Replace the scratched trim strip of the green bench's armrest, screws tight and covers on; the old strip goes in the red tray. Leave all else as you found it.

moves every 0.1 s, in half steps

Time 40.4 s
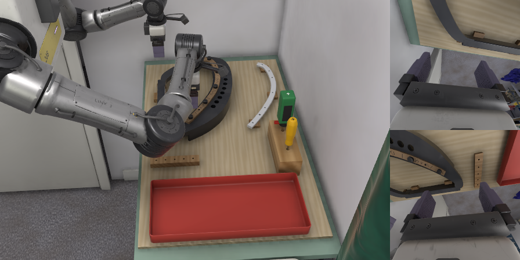C543 R495711523500600500504500400094e477672443 L465719603500600500505500400094e387696610

hold
B500499495
B500498483
B500495466
B500493451
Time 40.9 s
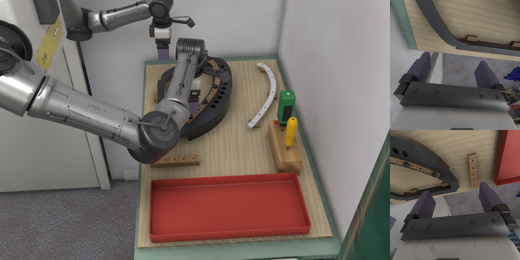C543 R496711514500600500497500400094e474672438 L472719596500600500497500400094e393696609

B501491440
B501491434
B501491433
B502491437
B502492445
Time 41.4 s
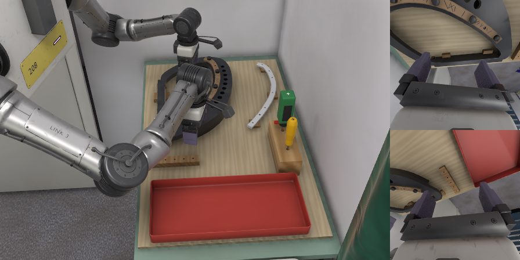C543 R498711481500600500473500404094e458672413 L494719567500600500474500404094e420696599

B502494457
B501497473
hold
hold
hold
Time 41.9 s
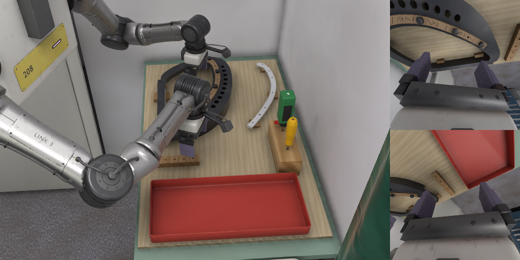C543 R497711473500600500467500406094e451672405 L499719559500600500467500406094e430696594

hold
hold
hold
hold
hold
R500498500 L500498500
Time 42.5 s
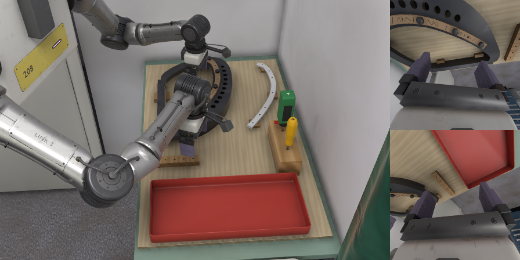C543 R497711473500600500467500406094e451672406 L499719559500600500467500406094e429696594

Re502508498 Le506510501
Re506514499 Le510520502
Re507518497 Le512526502
Re509518497 Le513526504
Re509522497 Le519518517
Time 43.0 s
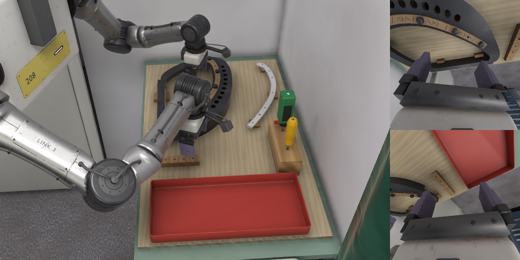C543 R497711473500600500467500406094e453675405 L499719559500600500467500405094e432701595

Re510524500 Le523508532
Re510524500 Le525504535
Re510522500 Le523504532
Re508520499 Le522504528
Re508518499 Le519502521
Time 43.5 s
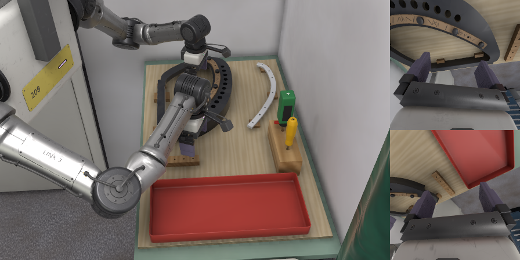C543 R497711473500600500467500406094e455682405 L499719559500600500467500406094e438703603

R500502500e506514499 L500502500e513502516
Re504510501 Le508502512
hold
hold
hold
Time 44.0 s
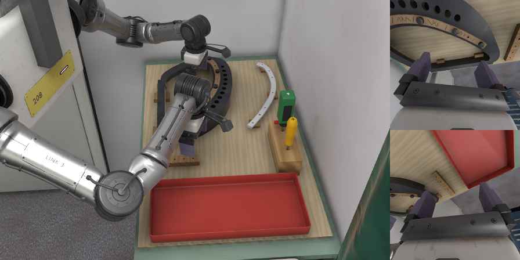C543 R497711473500600500467500406094e456684405 L499719559500600500467500406094e440703606

hold
L500502500
R500510500e500512500 L500510500e502510500
R500528500e500528500 L500526500e502528500
R500542500e500540500 L500542500e500540500
R500548500e498544500 L500548500e498542500
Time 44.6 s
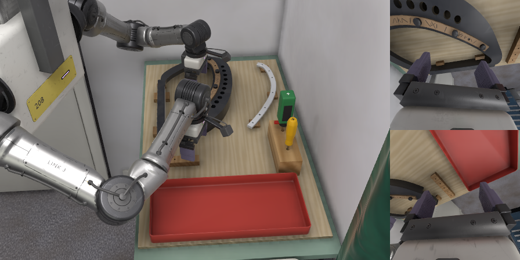C543 R497717473500600500467500406094e456689405 L499724559500600500467500406094e440708606

R500550500e498544500 L500550500e496542499
R500544500e498542500 L500542500e498542500
R500528500e502536498 L500528500e504538501
R500510500 L500512500e506522501
hold
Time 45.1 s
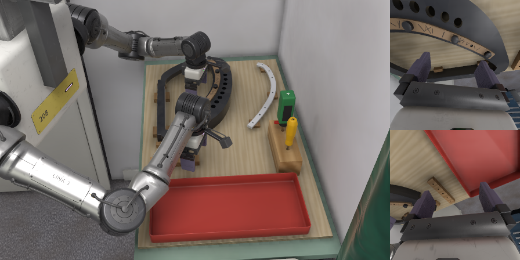C543 R497726473500600500467500406094e456699405 L499734559500600500467500406094e440718606

hold
hold
hold
L505500531500494500460e491470531
L511500565500490500460e479436561
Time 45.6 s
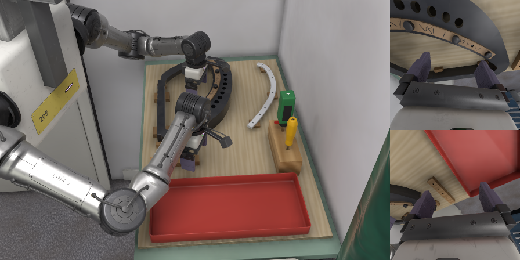C543 R497726472500600500467500406094e456699405 L500734561500600500469500405094e439716608

L517498592500486500460e473414573
L519498603500484500500e472406568
L519496603500482500500e471426550
L519496601500482500460e471464526
L521498603500482500460
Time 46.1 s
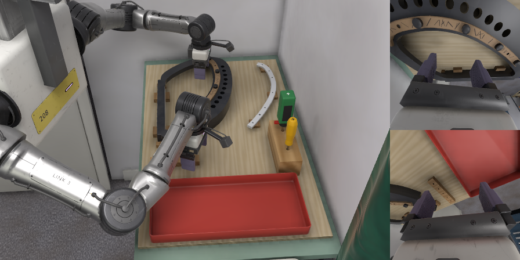C543 R497726473500600500467500406094e456699405 L505733588500600499484499401067e432697623

L521500605502482500467
L519500605502484500500
L519500605502484498500
L519506603502482498500
L516518596500482500500
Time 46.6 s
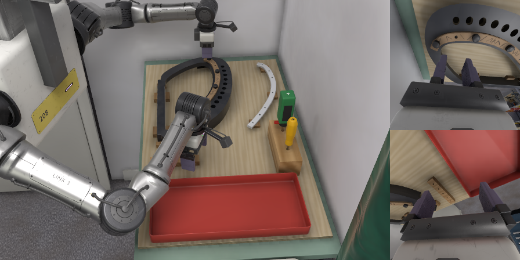C543 R497726473500600500467500406094e456699405 L510733616500600500500500400034e429695624

L511536565500488500500
L507550530
L501538506502500500500
L500514500
hold
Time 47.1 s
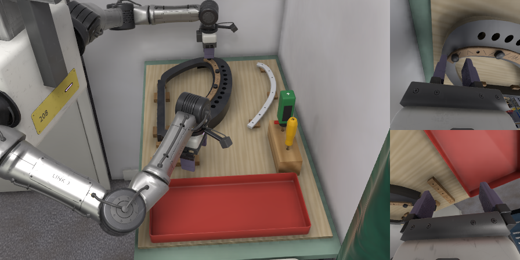C543 R497726473500600500467500406094e456699405 L511741625500600500505500400034e430696623

hold
L500512500
L500524500
L502528500
L502524500
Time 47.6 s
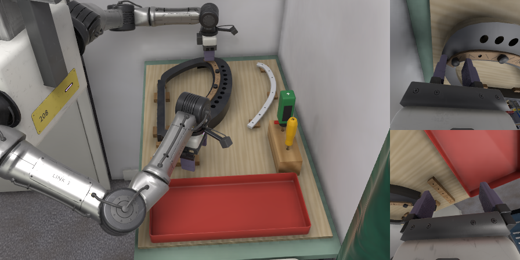C543 R497726473500600500467500406094e456699405 L512745625500600500505500400034e430697623

L502514498
L500506500
hold
L500502500500500500466
hold
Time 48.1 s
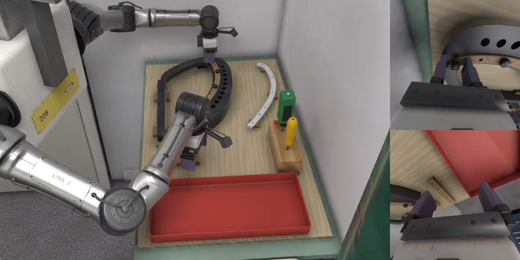C543 R497726473500600500467500406094e456699405 L512747625500600500505500400034e430698622

hold
hold
hold
hold
L498502500502500500500
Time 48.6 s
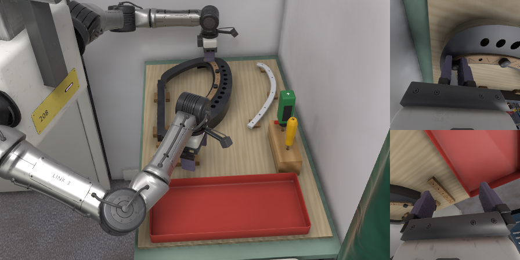C543 R497726473500600500467500406094e456699405 L512747625500600500505500400016e430698622

L498500500516500501500
L498498500528500501500
L498502500522500502500
hold
hold
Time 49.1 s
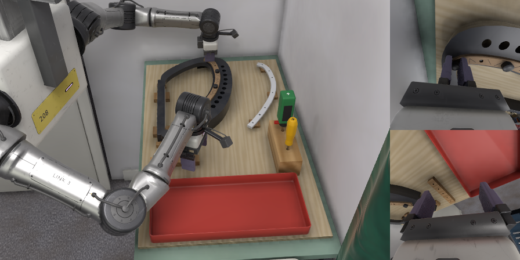C543 R497726473500600500467500406094e456699405 L512746625499599514505515401016e431696623

hold
hold
hold
L500496502
L499490506
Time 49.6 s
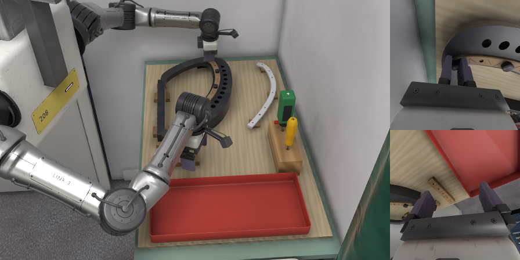C543 R497726473500600500467500406094e456699405 L512746625499599514505514401016e431696623

L497486504490500500500
L495486495482500499500
L480486476480500499500
L459488456484500499500
L437494439490500500500
